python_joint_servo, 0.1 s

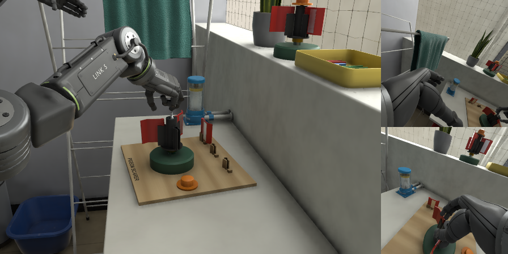R joints 52 43 -50 105 46 -66 63, 588 -135 1007, 7 41 -91, 99 -9 4, 28, tips 12 19 104, 20 60 105, 5 59 105, -8 34 55, -18 33 50. L joints -11 71 40 138 79 -61 91, 430 265 1209, 36 -78 -51, -89 -44 5, 81, tips 13 10 103, 18 -89 104, 3 -89 105, -11 -90 102, -24 -88 86. Torso joints 758. Base. Camera 354 -866 1257, 36 86 -37, 92 -38 1
right.servo_j([0.907, 0.752, -0.876, 1.831, 0.801, -1.150, 1.101])
right.gripper.move(0.028)
right.move_thumb(0.012, 0.019, 0.104)
right.move_index(0.020, 0.060, 0.105)
right.move_middle(0.005, 0.059, 0.105)
right.move_ring(-0.008, 0.034, 0.055)
right.move_little(-0.018, 0.033, 0.050)
left.servo_j([-0.190, 1.238, 0.699, 2.412, 1.384, -1.071, 1.582])
left.gripper.move(0.081)
left.move_thumb(0.013, 0.010, 0.103)
left.move_index(0.018, -0.089, 0.104)
left.move_middle(0.003, -0.089, 0.105)
left.move_ring(-0.011, -0.090, 0.102)
left.move_little(-0.024, -0.088, 0.086)
torso.move(0.758)
base.move(0.000, 0.000, 0.000)

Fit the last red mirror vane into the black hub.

right.servo_j([1.039, 0.557, -0.935, 1.505, 0.802, -1.097, 0.994])
right.move_thumb(0.013, 0.019, 0.104)
right.move_middle(0.006, 0.059, 0.105)
left.servo_j([-0.187, 1.240, 0.703, 2.411, 1.390, -1.075, 1.582])
torso.move(0.757)
